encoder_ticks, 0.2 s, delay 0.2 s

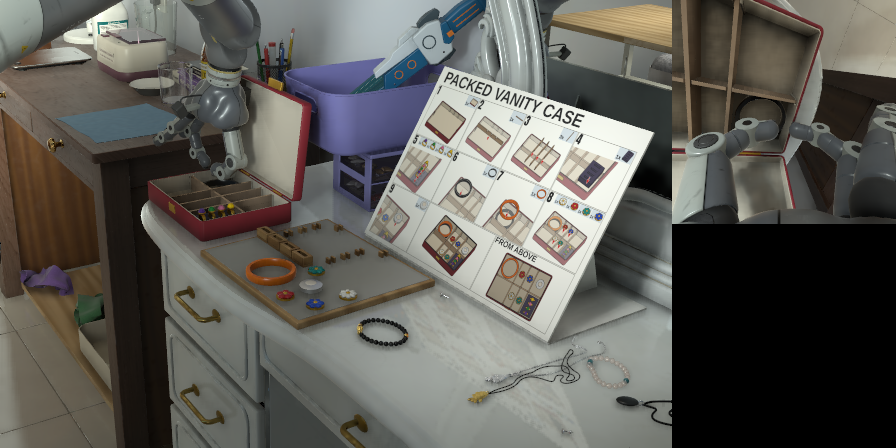R joints -24 66 32 60 -38 65 -79, 579 512 42, -10 20 -98, -33 92 22, 12, tips 0 -19 158, 30 120 161, 0 17 160, -30 124 157. Torso joints 744. Camera 101 -1038 613, 39 83 -39, 91 -42 2
1769,2804,2408,2736,1620,2791,1149,12,0,-19,158,30,120,161,0,17,160,-30,124,157,744

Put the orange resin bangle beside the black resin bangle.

1792,2701,2423,2850,1635,2782,1177,12,0,-19,158,30,125,157,0,16,160,-30,125,157,744
